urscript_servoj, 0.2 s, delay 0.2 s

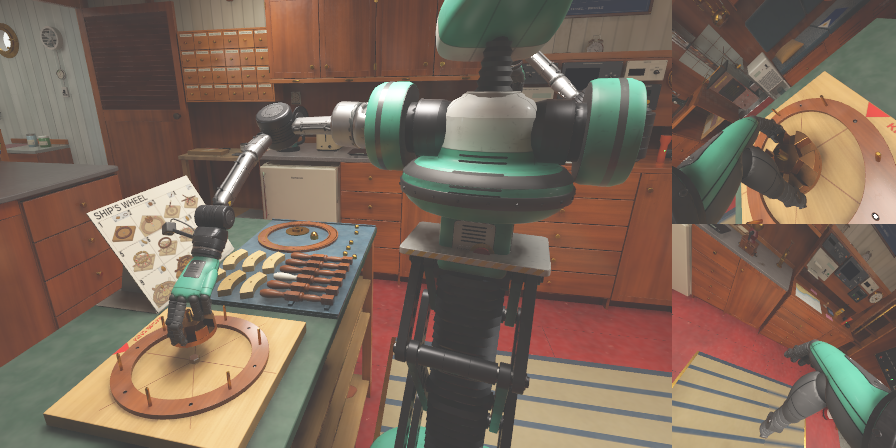R joints 91 0 -46 61 36 -101 40, 594 15 472, 0 0 -100, 100 0 0, 96, tips 15 -12 123, 21 106 124, 4 106 125, -13 107 122, -28 104 102. L joints 105 85 104 104 -86 -26 3, -381 489 102, 0 0 -100, 98 20 0, 87, tips 14 7 124, 24 -95 126, 6 -94 126, -10 -43 56, -22 -41 51. Torso joints 374. Base. Camera -876 -69 558, 85 40 -34, 42 -91 -2
servoj([1.5907, 0.0009, -0.8114, 1.0712, 0.6335, -1.7671, 0.7068]) # right
rq_move(0) # right
set_thumb([0.015, -0.012, 0.123]) # right
set_index([0.021, 0.106, 0.124]) # right
set_middle([0.004, 0.106, 0.125]) # right
set_ring([-0.013, 0.107, 0.122]) # right
set_little([-0.028, 0.104, 0.102]) # right
servoj([1.8311, 1.4778, 1.8195, 1.8142, -1.5038, -0.4491, 0.0578]) # left
rq_move(25) # left
set_thumb([0.014, 0.007, 0.124]) # left
set_index([0.024, -0.095, 0.126]) # left
set_middle([0.006, -0.094, 0.126]) # left
set_ring([-0.010, -0.043, 0.056]) # left
set_little([-0.022, -0.041, 0.051]) # left
set_torso([0.374])
set_base([0.000, 0.000, 0.0000])

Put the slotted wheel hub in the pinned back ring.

servoj([1.5891, 0.0039, -0.8106, 1.0712, 0.6339, -1.7648, 0.7046]) # right
servoj([1.8676, 1.5512, 1.8604, 1.7484, -1.4744, -0.3627, 0.0295]) # left
rq_move(65) # left
set_thumb([0.014, -0.018, 0.127]) # left
set_index([0.023, -0.079, 0.126]) # left
set_middle([0.006, -0.076, 0.123]) # left
set_ring([-0.011, -0.043, 0.056]) # left
set_little([-0.021, -0.041, 0.051]) # left
set_base([0.000, 0.000, -0.0001])
